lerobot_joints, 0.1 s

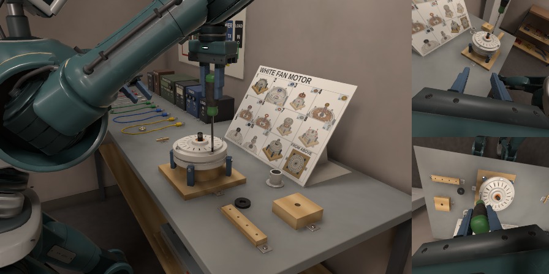R joints 131 27 -108 100 -55 87 45, 408 -85 264, 0 0 -100, -36 93 0, 29. L joints 93 104 -90 137 -50 48 -48, 325 230 194, 33 -77 -55, -92 -40 1, 48. Torso joints 322. Base. Camera 50 -731 436, 44 82 -36, 88 -47 0
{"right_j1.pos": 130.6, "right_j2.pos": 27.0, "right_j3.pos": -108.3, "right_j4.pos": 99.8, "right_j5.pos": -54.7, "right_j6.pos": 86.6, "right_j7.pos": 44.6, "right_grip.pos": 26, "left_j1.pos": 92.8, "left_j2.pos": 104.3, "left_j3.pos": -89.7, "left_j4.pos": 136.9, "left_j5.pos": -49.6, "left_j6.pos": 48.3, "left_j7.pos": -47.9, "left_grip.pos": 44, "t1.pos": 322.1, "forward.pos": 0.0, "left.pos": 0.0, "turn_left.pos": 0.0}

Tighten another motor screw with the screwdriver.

{"right_j1.pos": 134.5, "right_j2.pos": 25.2, "right_j3.pos": -113.8, "right_j4.pos": 99.7, "right_j5.pos": -51.2, "right_j6.pos": 83.2, "right_j7.pos": 71.7, "right_grip.pos": 1, "left_j1.pos": 92.8, "left_j2.pos": 104.1, "left_j3.pos": -89.7, "left_j4.pos": 136.8, "left_j5.pos": -49.6, "left_j6.pos": 48.3, "left_j7.pos": -47.7, "left_grip.pos": 44, "t1.pos": 321.5, "forward.pos": 0.0, "left.pos": 0.2, "turn_left.pos": 0.0}
